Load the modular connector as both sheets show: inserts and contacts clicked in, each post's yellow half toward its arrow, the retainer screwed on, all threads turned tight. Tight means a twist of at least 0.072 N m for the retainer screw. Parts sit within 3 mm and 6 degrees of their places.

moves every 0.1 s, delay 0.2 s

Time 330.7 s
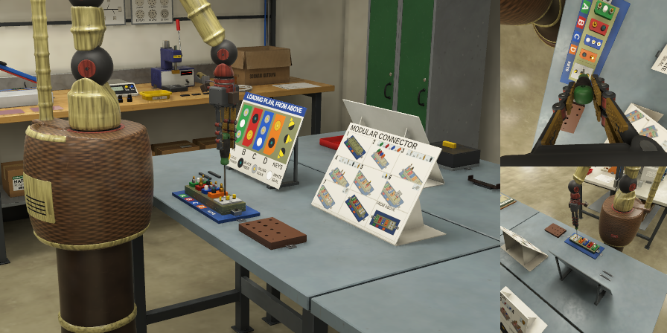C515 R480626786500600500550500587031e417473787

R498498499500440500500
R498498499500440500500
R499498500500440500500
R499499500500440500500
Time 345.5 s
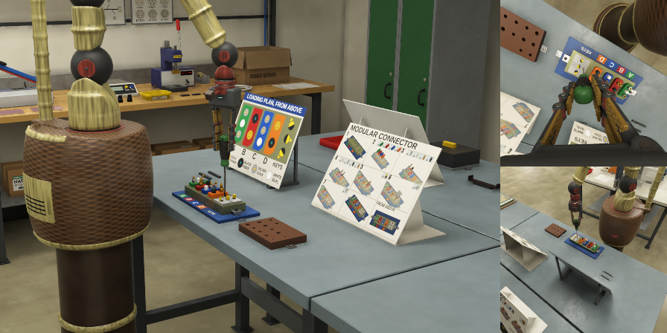C515 R480628786500600499417500556031e419473787

R498502500500560499500
R498502500500560499500
R498502500500561499500
R498502500500561499500
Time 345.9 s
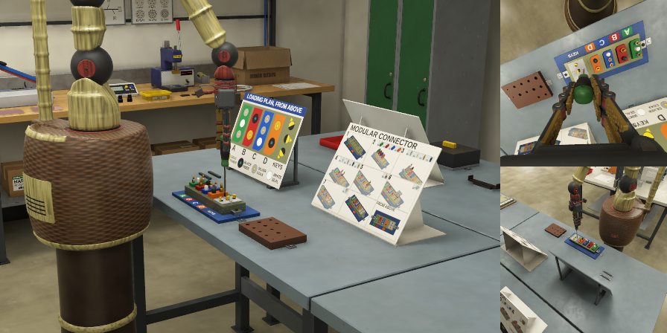C515 R480628786499600499488500599031e419474787

R498502500500561499500
R498502500500561499500
R498502499500561499500
R499502499500561499500
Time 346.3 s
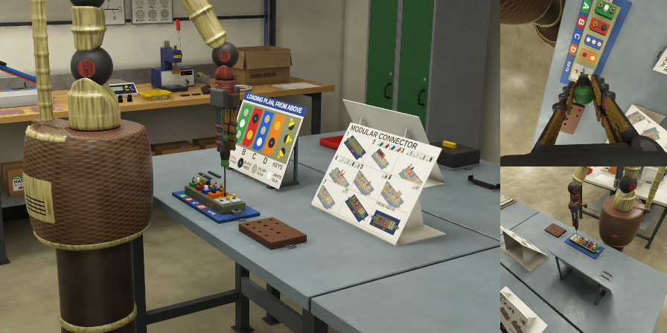C515 R480628786499600499567501574031e420474787

R498502500500561499500
R498502500500561499500
R498502500499559499500
R498502500500549499500
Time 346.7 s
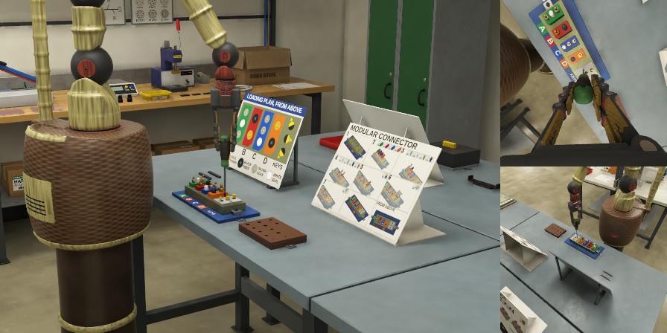C515 R481628786499600500600501498031e420474787

R498502500500536499500
R498500500500520499500
R498498500
R499496500
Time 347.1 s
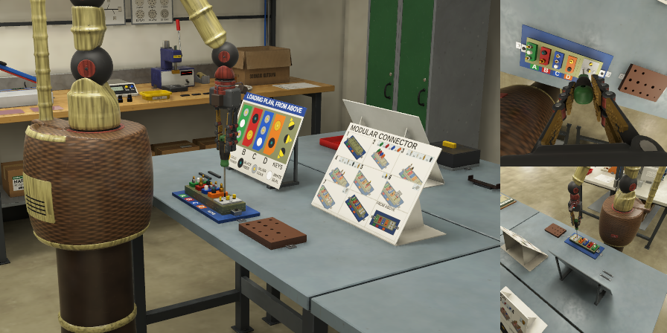C515 R481628786499600500576500435031e419474787

R498494500500499500500
R498494500500489499500
R498497500500475499500
R498498500500459500500
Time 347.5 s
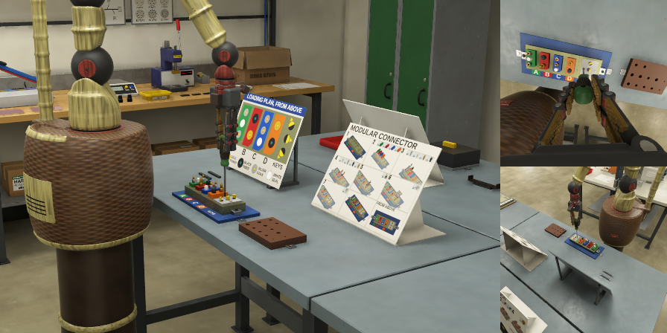C515 R481627786500600500572500430031e419473787

R499498500500448501500
R499498500501442500500
R498499500501440500500
R497498499500440500500
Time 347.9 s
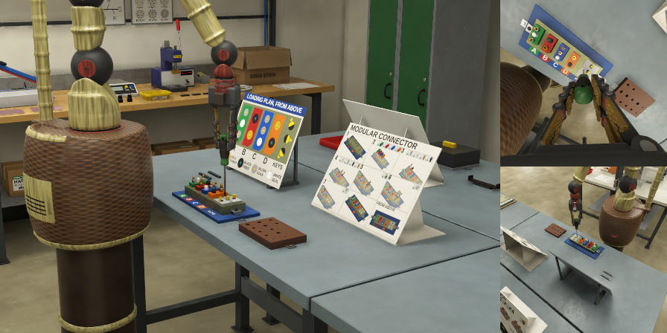C515 R480626786500600500597500476031e418473787

R498498500500440500500
R498498500500441500500
R499498500500441500500
R498498500500440500500
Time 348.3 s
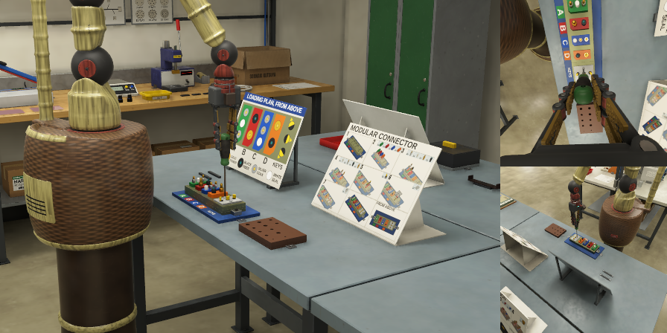C515 R480626786500600500582500558031e418473787

R498498500500440500500
R498499499500440500500
R499498499500440500500
R499498499500440500500
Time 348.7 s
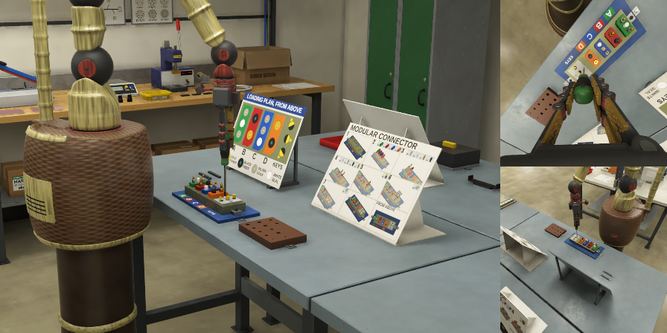C515 R480626786500600500511500599031e418473787

R499498500500440500500
R498499500500440500500
R498498500500440500500
R498498500500440500500
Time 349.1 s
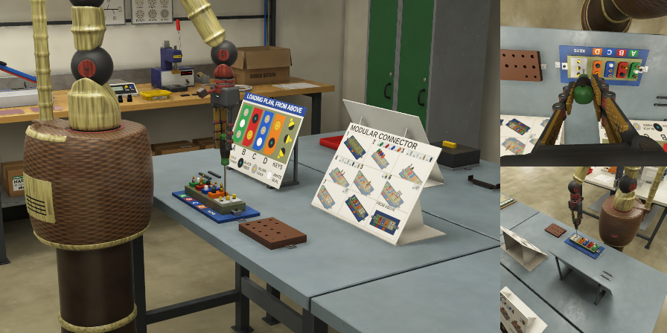C515 R480626785500600500432500573031e418473787

R499498500500440500500
R499499500500440500500
R499498500501442500500
R499498500501452500500
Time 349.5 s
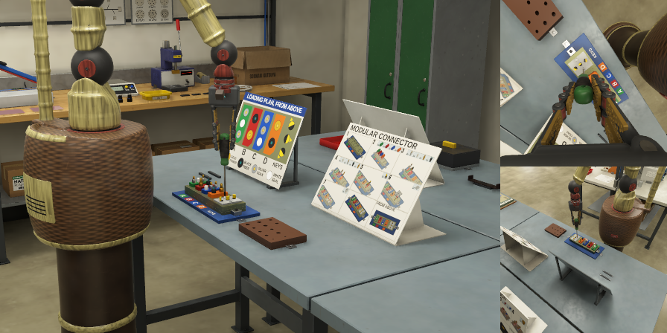C515 R480626785500600500400500496031e418473787

R498498499500465500500
R498501500500481500500
R498502500500493500500
R499503500
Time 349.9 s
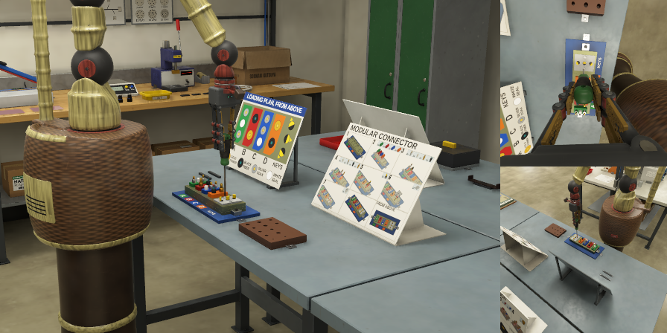C515 R480627785500600500425500434031e418473787

R498503500
R498502500
hold
hold
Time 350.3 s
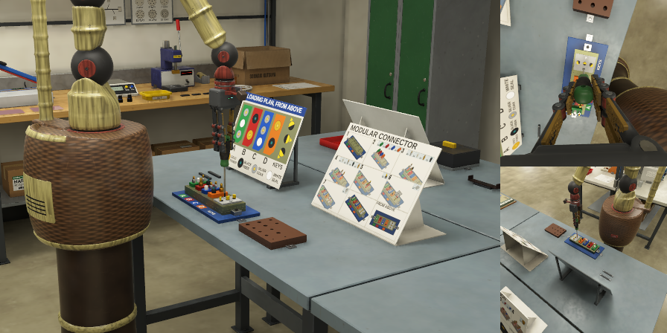C515 R480628785500600500430500429031e419473787

R498502500500512500500
R498502500500526500500
R498502500500542500500
R497502500500553499500
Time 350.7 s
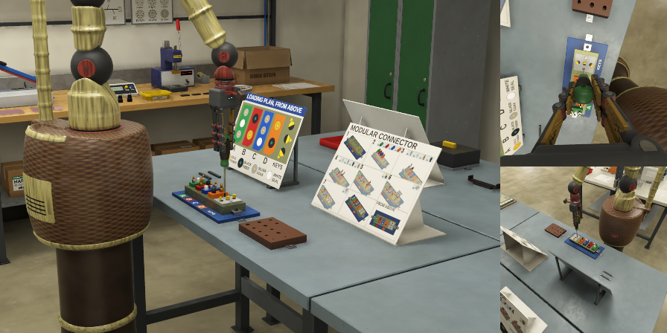C515 R480628785500600500426500433031e420473787

R497502500500559499500
R498502500500560499500
R498502500500561500500
R498502500500561500500
